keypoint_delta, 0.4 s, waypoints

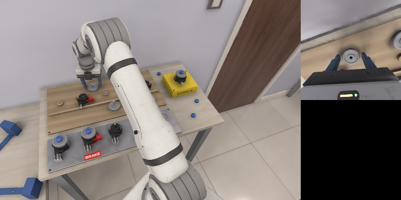R -259 683 666, 1 100 0, 99 -1 12, 68. Base. Camera 1594, 5 76 65, 100 -6 0

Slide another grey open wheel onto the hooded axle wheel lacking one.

R500503499524500504476500498 B500500500
